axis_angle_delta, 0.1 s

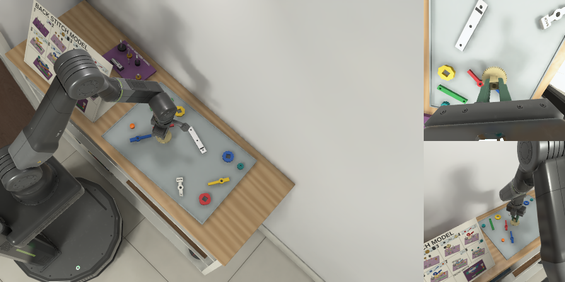R 526 -184 932, 0 0 -100, -92 -40 0, 17. Base. Camera 96 -619 2376, 35 18 -92, 67 -73 11

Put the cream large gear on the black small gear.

position: 2.8 4.4 0.9; rotation: 0.01 0.00 1.00 7.6; gripper: 0.0
base: 0.0 0.0 0.0
